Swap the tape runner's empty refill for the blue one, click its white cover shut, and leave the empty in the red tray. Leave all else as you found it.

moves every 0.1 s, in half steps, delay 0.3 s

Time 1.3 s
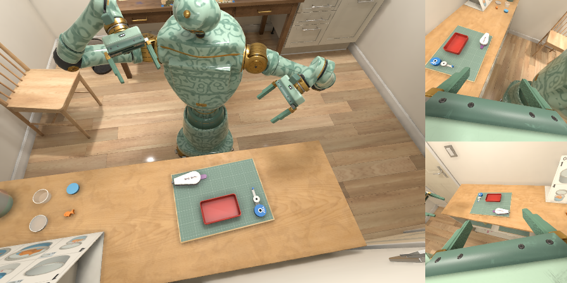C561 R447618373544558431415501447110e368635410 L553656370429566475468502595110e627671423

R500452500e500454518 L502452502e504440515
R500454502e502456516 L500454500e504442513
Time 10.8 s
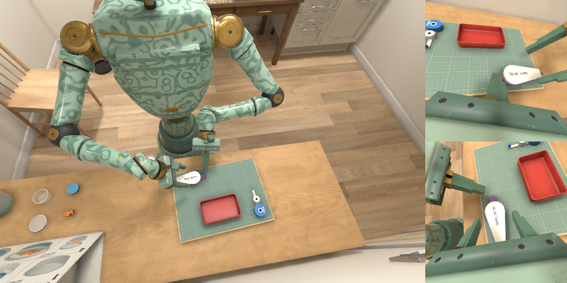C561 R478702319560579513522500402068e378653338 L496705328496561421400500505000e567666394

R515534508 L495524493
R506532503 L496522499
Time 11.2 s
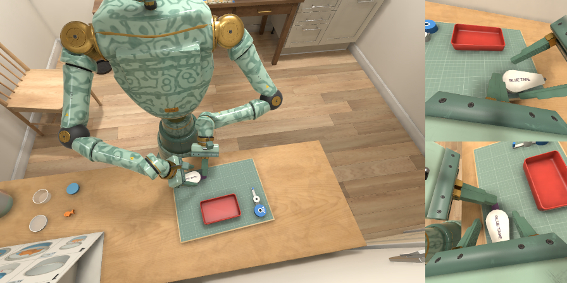C561 R486708322560579514523500403068e386657339 L494708322496561421400500505000e564666391

R498500500
hold
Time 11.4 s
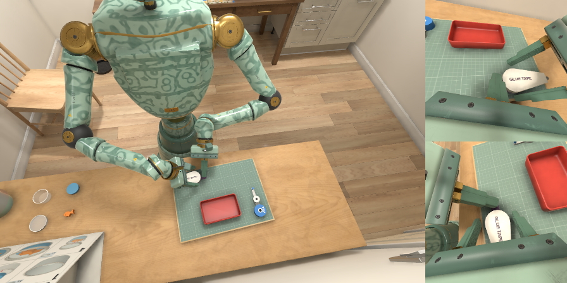C561 R487711323560579514523500403068e387658340 L494711322496561421400500505000e563667391

R500500500500500500460 L500500500
R500498500500500500460
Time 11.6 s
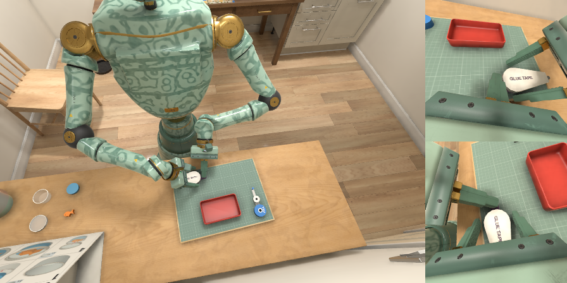C561 R487712323560579514523500403068e387659340 L494711322496561421400500505000e563667391

R500498500500500500460
R500498502500500500490
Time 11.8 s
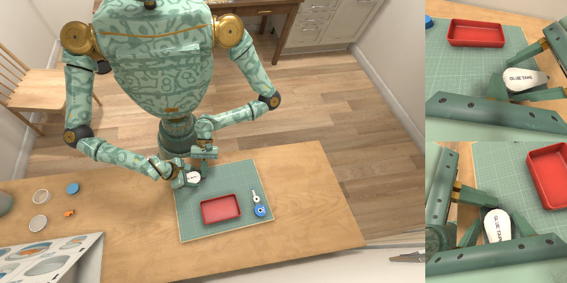C561 R487712323560579514522500403068e387659340 L494711322496561421400500505000e563667391

R500498502500500500490
R500500500500500500490 L500504500
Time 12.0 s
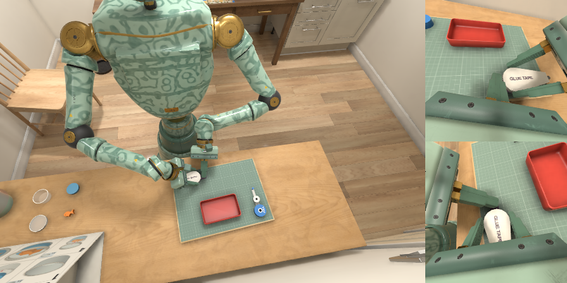C561 R487712322560579514522500403054e387659340 L494712322496561421400500505000e563667391

R500500500 L500508498
L500514498
L500516500
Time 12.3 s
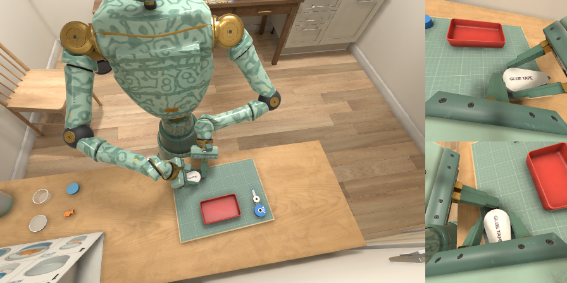C561 R487712323560579514522500403054e387659340 L494711322496561421400500505000e563667391

L499522504502500500500
L499526504
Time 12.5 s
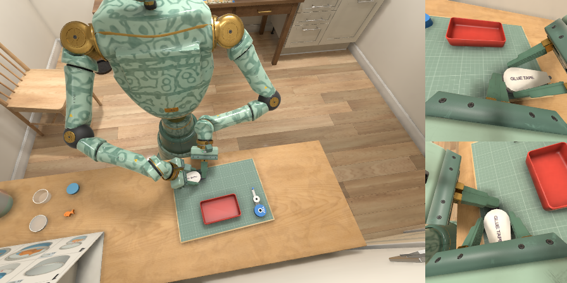C561 R487712323560579514522500403054e387659340 L494712322496561421400500505000e563667391

R500494500 L501528504
R500490500
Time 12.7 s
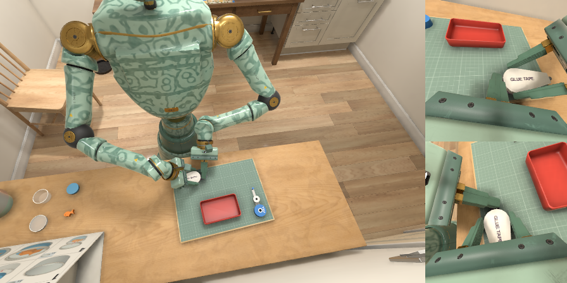C561 R487712323560579513522500402054e387659340 L494712321496560420400500505000e563667391

R500486500
R498484500
